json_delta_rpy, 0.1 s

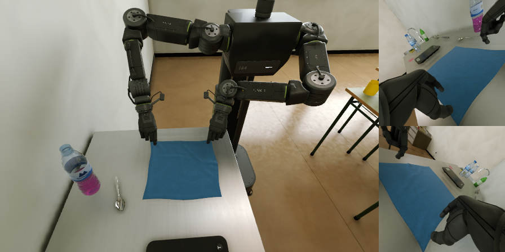R 363 -459 952, 3 1 -100, 97 23 3, 21, tips 12 16 105, 13 63 105, 5 37 62, -8 34 56, -18 33 50. L 370 -238 953, -3 -19 -98, -96 28 -3, 21, tips 12 -16 105, 12 -62 105, 5 -37 62, -8 -34 56, -18 -33 50. Camera 888 -363 1504, -73 6 -68, 7 100 1

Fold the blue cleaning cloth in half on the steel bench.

{"right": {"position": {"x": -0.4, "y": 0.8, "z": -0.8}}, "left": {"grip": 0.25}}
